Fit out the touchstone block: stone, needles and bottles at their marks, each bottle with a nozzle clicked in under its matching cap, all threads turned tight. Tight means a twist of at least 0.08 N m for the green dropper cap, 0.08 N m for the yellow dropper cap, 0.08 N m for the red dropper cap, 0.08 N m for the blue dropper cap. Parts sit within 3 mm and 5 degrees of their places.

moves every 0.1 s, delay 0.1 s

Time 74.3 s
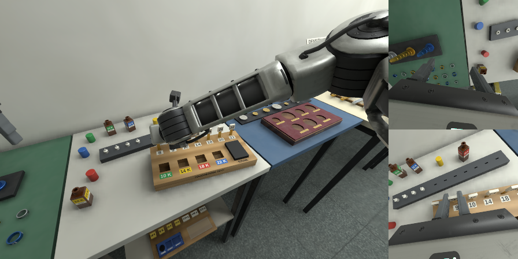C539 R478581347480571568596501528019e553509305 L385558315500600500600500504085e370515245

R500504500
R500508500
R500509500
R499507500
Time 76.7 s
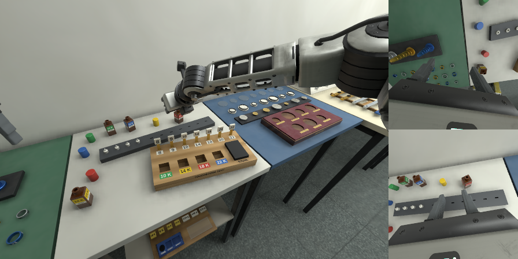C539 R479572376459570558582500557040e559513306 L385558315500600500600500504085e370515245

R501506541501487500500
R501508535500489500500
R501513526500491500500
R500516516501494500500
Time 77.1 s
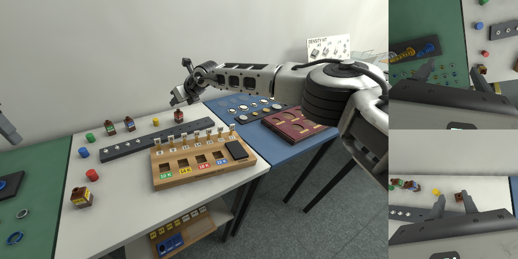C539 R480575392450570551572501570040e552527307 L385558315500600500600500504085e370515245

R500517508501497500500
R500513503
hold
R500501500
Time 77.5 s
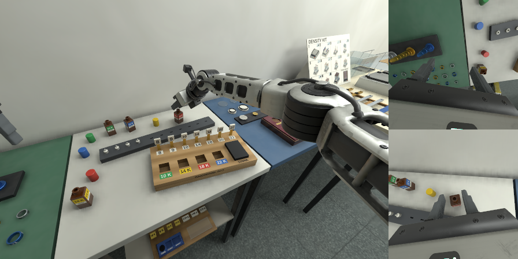C539 R480580394448569550570500572040e548532307 L385558315500600500600500504085e370515245

hold
hold
R500500500
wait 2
R500507500
R500513500
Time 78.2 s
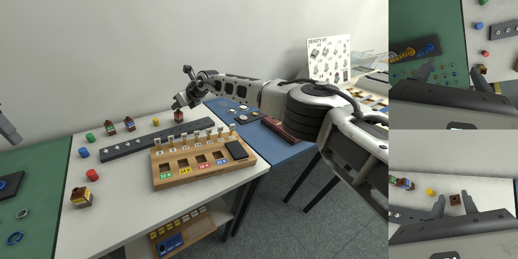C539 R480582394448569550570500572040e548533307 L385558315500600500600500504085e370515245

R499518500500499500500
R499519499
R499517499
R500513500
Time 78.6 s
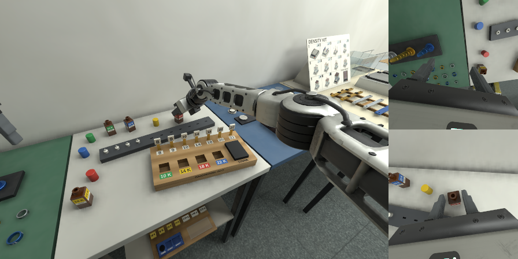C539 R479589394448569550569500572040e547538307 L385558315500600500600500504085e370515245

R500507500
hold
R500500500
R500500500500500500486
R500500500
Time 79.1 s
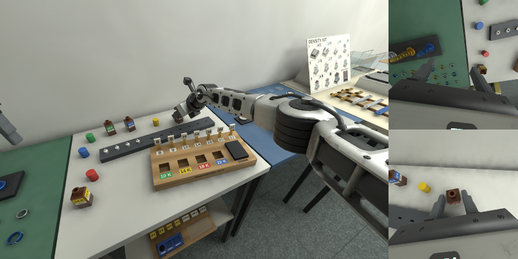C539 R479591394448569550569500572040e546539306 L385558315500600500600500504085e370515245

hold
hold
R500500500500500500496
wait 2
R500490500
R501478499
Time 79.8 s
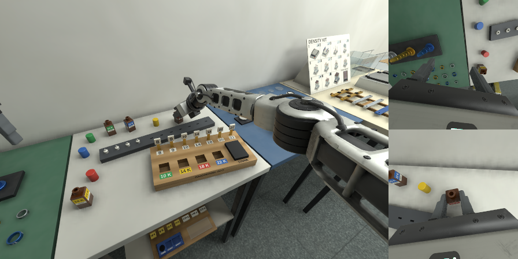C539 R479590394448569550569500572029e546538307 L385558315500600500600500504085e370515245

R503468495500502500500
R504464488500503500500
R508467478500505500500
R512475469499507500500
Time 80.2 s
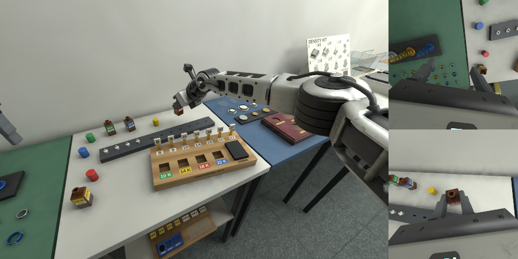C539 R481575388451569553572499569029e557525307 L385558315500600500600500504085e370515245

R515485461499510500500
R516491455499511500500e532469489
R517492451499511500500e531480489
R518492451500512501500e527484489
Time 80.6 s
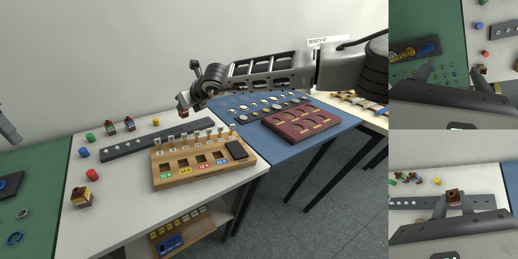C539 R489570369459570559582500557029e571510303 L385558315500600500600500504085e370515245

R518492451500512500500e522486489
R517493450500512500500e518489490
R517494452500512500500e514491492
R517496454499512500500e509493494
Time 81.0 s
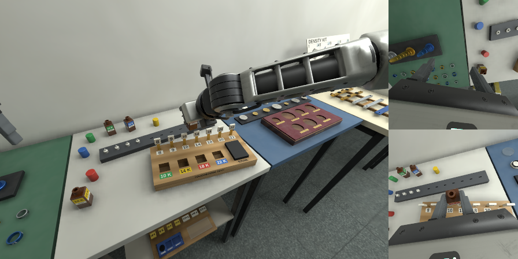C539 R497566348470569566591500541029e580505298 L385558315500600500600500504085e370515245

R514504461499510500500e503499498
R510514470500508500500e499505502
R507524480500505500500e495512506
R505530488499503499500e494516508
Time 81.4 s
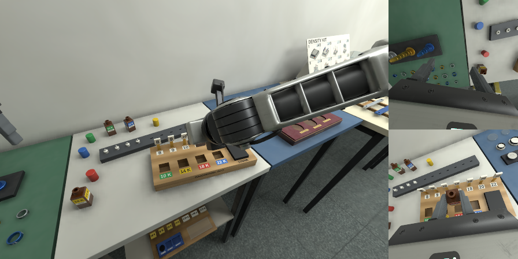C539 R502572334478569569596500530029e581507299 L385558315500600500600500504085e370515245

R502527494e494516507
R500522498e496513505
R500512500
R500504500
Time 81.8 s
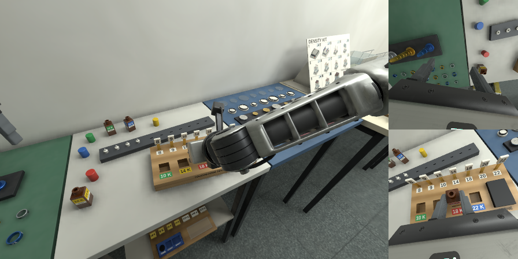C539 R502581332480570569596500529029e579512301 L385558315500600500600500504085e370515245

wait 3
R500501500
R500503501
R500505501
R500506500
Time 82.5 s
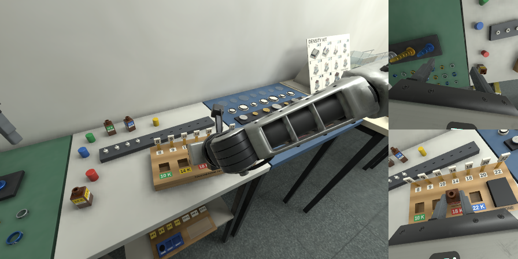C539 R502582333480570569596500529029e578513301 L385558315500600500600500504085e370515245

hold
R500504499500500500500
hold
hold
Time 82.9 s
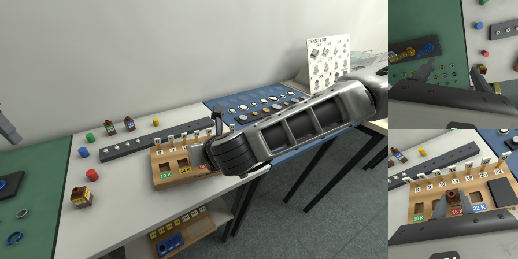C539 R502582333479568570596500528029e578514302 L385558315500600500600500504085e370515245

hold
hold
hold
hold
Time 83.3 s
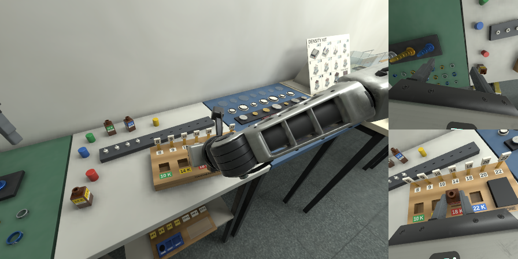C539 R502582333479568570596500528029e578514302 L385558315500600500600500504085e370515245

R500500500
R500497500
hold
R500498500
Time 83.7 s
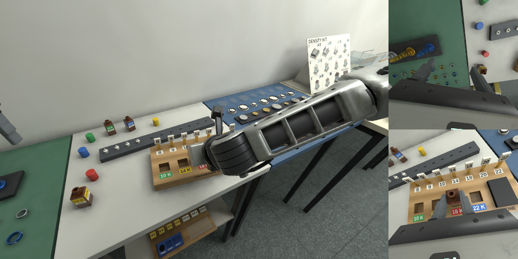C539 R502582333480569569596500529029e579513301 L385558315500600500600500504085e370515245

hold
hold
hold
R500500499
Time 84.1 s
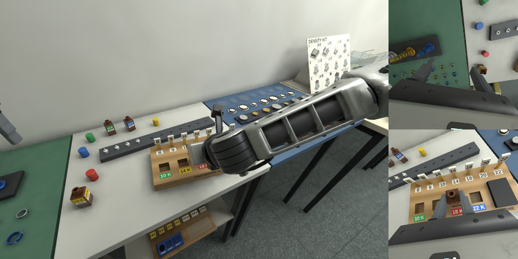C539 R502581333479569569596500529029e579513301 L385558315500600500600500504085e370515245

R501501499
R500503499
R500506500
hold
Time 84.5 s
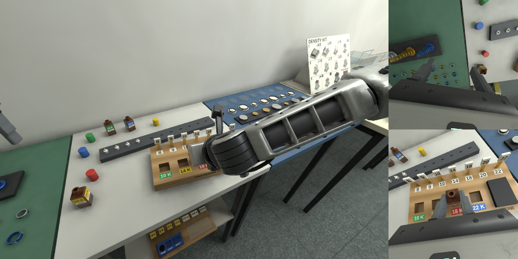C539 R502582332479569569596500529029e579514301 L385558315500600500600500504085e370515245

hold
hold
hold
R500500500
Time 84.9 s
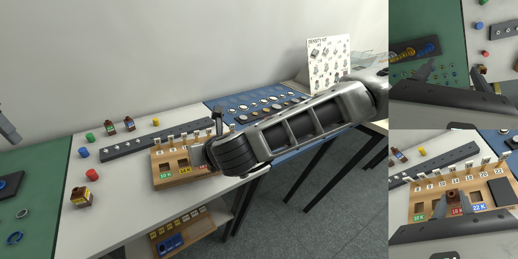C539 R502582332479569569596500529029e579514302 L385558315500600500600500504085e370515245

R500497500
R500496500
hold
hold
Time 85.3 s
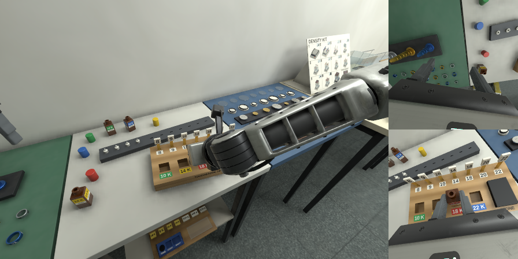C539 R502581332479569569596500529029e579513301 L385558315500600500600500504085e370515245

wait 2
R501501500
R501502500
R500504500
R500506500
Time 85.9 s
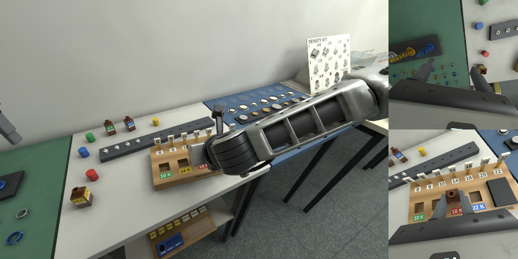C539 R502582332480569569596500528029e579514301 L385558315500600500600500504085e370515245

hold
hold
hold
R500507500e497501502
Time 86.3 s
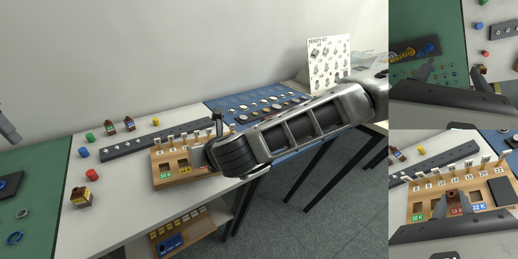C539 R503583332480569569596500528029e579515302 L385558315500600500600500504085e370515245

R500513500
hold
R500503499500500500511
hold
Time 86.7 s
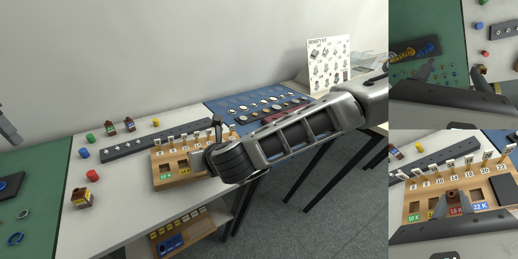C539 R503588332480569569596500528040e578517302 L385559315500600500600500504085e370515245

hold
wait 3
R499490501 L503495499500500500460
R500478501 L509492497500498500460
R502466500e507476491 L523499492500495500470
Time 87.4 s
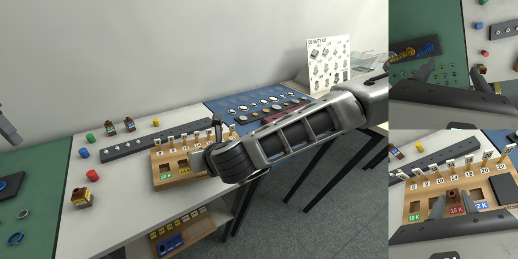C539 R502585332479569569596500529040e579514301 L386557314500600500600500504055e370514245

R504459499499501500500e509471488 L537509488500493500500
R510460498496501499500e516472484 L543514485500492500500
R519466498493502499500e522476480 L545516484500492500500
R529475496491503499500 L546516485499491500500
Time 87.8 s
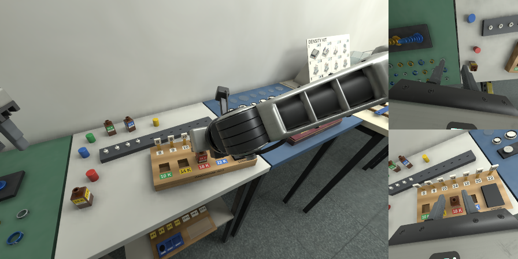C539 R506567332481572567596500528040e586502294 L402561309500600500599500515040e370515245

R538483495488504498500 L545516486499491499500e504491510
R546490494485504497500 L540519487500493499500
R551494493484505497500 L531524489500494500500
R552496492483505497500 L521529492500495500500
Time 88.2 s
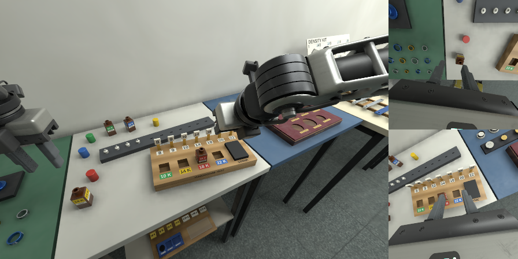C539 R524560329487584553598502522040e602501282 L420569303500600500596500526040e372512250

R552496492483505497500 L513530496e501509509
R552496492483505497500 L507525498500499499500e500511506
R553496492483505497500e519508477 L502518499
R553495492483505497500e515506480 L500510500
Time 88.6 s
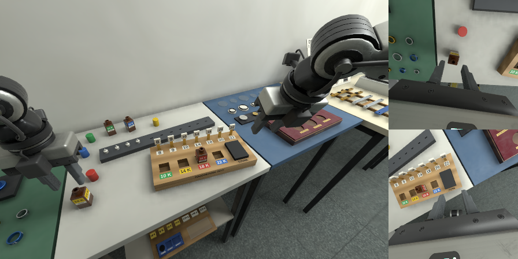C539 R547558326493595530599503514040e613505270 L425580301500600500595500530040e373515253

R552494491483505496500
R549496492484505496500
R543498493486505497500
R528503496490503498500
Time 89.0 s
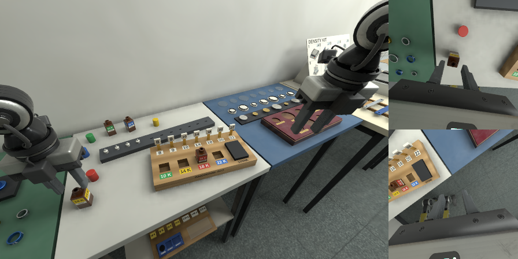C539 R569556322498600507600502506040e618509264 L425582301500600500595500530040e373515253

R513508498495501498500
R504507500
hold
R500500500
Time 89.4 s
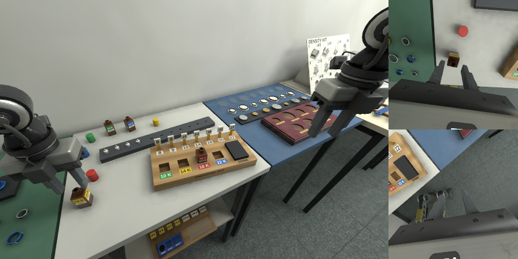C539 R574558321500600500600500504040e618510264 L425582301500600500595500530040e373515253

hold
hold
L500506500
L500513500
L500518500e499512503
